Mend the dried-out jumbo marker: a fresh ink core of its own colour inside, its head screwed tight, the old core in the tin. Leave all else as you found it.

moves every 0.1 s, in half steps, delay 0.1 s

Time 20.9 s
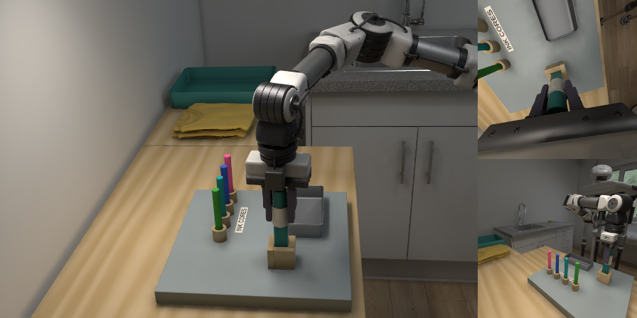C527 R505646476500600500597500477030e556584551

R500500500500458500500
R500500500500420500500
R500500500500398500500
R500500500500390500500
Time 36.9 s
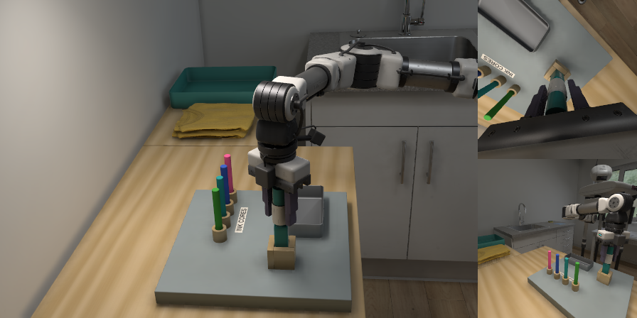C527 R505646476499600500563501422041e552600552

R500500500500610500500
R500500500500610500500
R500500500500612500500
R500500500500612500500
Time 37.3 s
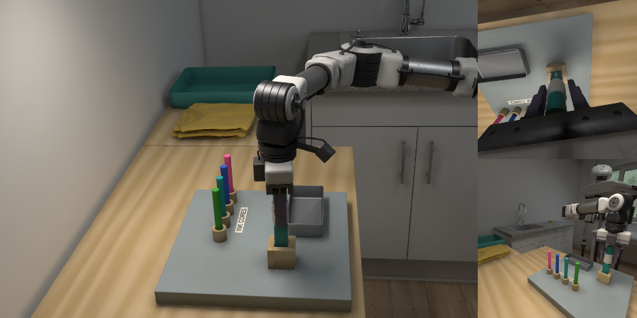C527 R505645476499600500486500401041e552600552

R500500500500612500500
R500500500499612502500
R500500500499612502500
R500500500500612500500
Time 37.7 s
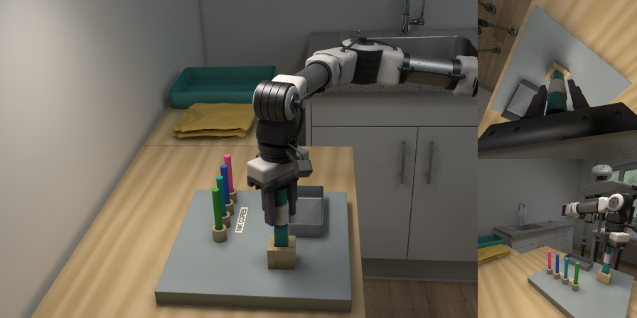C527 R505645476499600500417499444041e553598552

R500498500500612500500
R500498500500610500500
R500500500500610500500
R500500500500612500500
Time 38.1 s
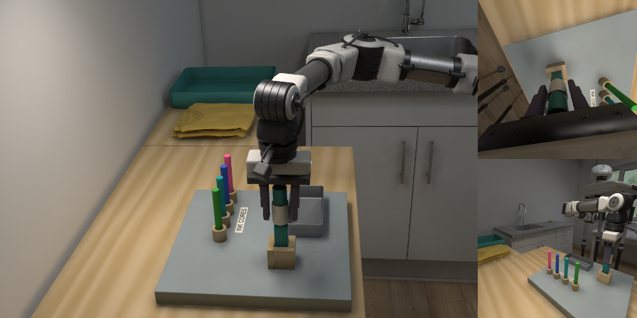C527 R505645476499600500403499524041e553595552

R500500500500612500500e502496501
R499500502500612500500
R499500502500612500500
R500498500502612501500
